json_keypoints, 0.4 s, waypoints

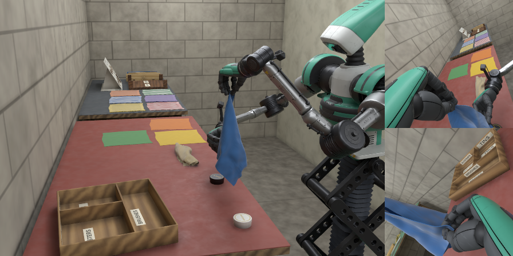R 519 -14 193, -25 97 0, 95 25 -19, 0, tips 15 45 122, 22 56 125, 4 54 124, -12 51 121, -28 53 109. L 520 76 403, 0 -46 -89, -39 82 -42, 0, tips 12 -43 124, 21 -47 125, 3 -51 126, -13 -47 122, -27 -49 109. Base. Camera 868 1315 641, -16 -95 -28, -99 16 0
{"right": {"points": [549.9, -130.5, 192.1, 510.0, -16.9, 194.4, 528.9, -11.9, 190.6], "thumb": [15.4, 44.6, 122.0], "index": [21.6, 56.4, 125.1], "middle": [4.1, 54.4, 124.2], "ring": [-12.1, 51.0, 121.4], "little": [-27.9, 53.2, 109.1]}, "left": {"points": [519.9, 131.2, 509.2, 516.3, 84.2, 398.5, 524.1, 67.8, 406.9], "thumb": [11.7, -43.1, 124.2], "index": [20.5, -47.3, 124.5], "middle": [3.2, -50.9, 126.1], "ring": [-12.5, -46.9, 121.9], "little": [-27.1, -49.1, 109.5]}, "base": [0.0, 0.0, 0.000]}

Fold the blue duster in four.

{"right": {"points": [553.2, -130.9, 208.3, 513.8, -17.4, 200.2, 533.0, -12.7, 196.9], "thumb": [18.2, 61.5, 113.8], "index": [20.3, 43.4, 119.9], "middle": [4.4, 49.5, 122.0], "ring": [-12.1, 51.9, 121.4], "little": [-27.8, 53.2, 109.1]}, "left": {"points": [522.4, 140.8, 505.2, 519.4, 93.5, 394.5, 528.2, 77.6, 402.9], "thumb": [17.8, -69.5, 111.9], "index": [19.3, -32.8, 117.5], "middle": [4.6, -41.3, 121.2], "ring": [-12.5, -47.6, 121.1], "little": [-27.0, -49.1, 109.5]}, "base": [-0.1, -0.1, 0.000]}
